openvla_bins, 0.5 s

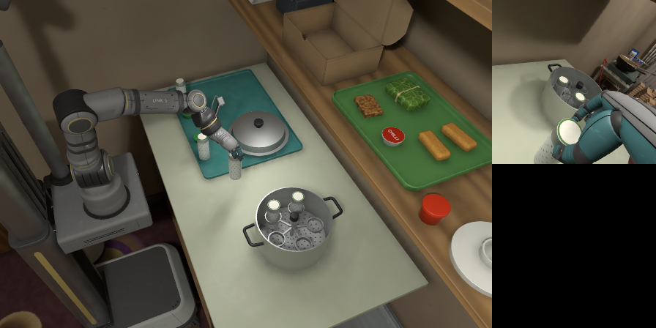R -34 -30 1253, 20 48 85, 65 58 -48, 22, tips 13 15 104, 13 61 105, 6 37 53. Base. Camera 1952, -1 -65 -76

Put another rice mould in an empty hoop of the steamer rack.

174 165 59 127 150 154 23 128 128 128 128 128 128 128 128 128 128 128 128
